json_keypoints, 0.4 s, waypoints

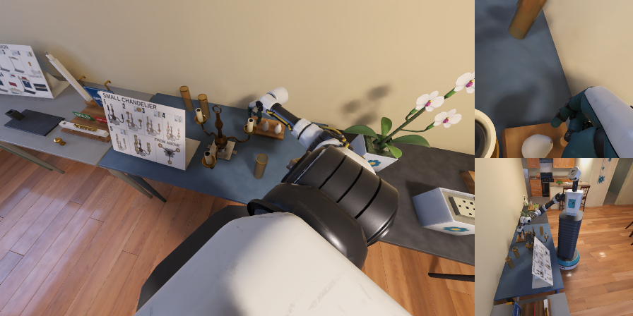R 444 -574 836, 0 0 -100, 99 -13 0, 29, tips 15 16 124, 15 77 125, 6 44 75, -10 40 66, -21 40 59. Base. Head -44 57. Camera 48 -55 1473, 37 -37 -85, -70 -72 1
{"arm": {"points": [443.9, -574.3, 955.8, 419.2, -570.9, 835.8, 468.0, -577.3, 835.7], "thumb": [14.8, 16.1, 124.2], "index": [15.1, 76.9, 125.4], "middle": [6.1, 43.7, 74.7], "ring": [-9.8, 40.1, 66.0], "little": [-20.9, 39.5, 59.2]}, "base": [0.0, 0.0, 0.000], "head": [-0.773, 1.000]}

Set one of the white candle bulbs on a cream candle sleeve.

{"arm": {"points": [445.0, -574.5, 932.7, 420.5, -571.4, 812.7, 469.3, -577.8, 812.7], "thumb": [14.9, 15.7, 124.3], "index": [15.0, 77.0, 125.5], "middle": [6.1, 43.8, 74.9], "ring": [-10.2, 40.1, 66.1], "little": [-21.3, 39.7, 58.6]}}
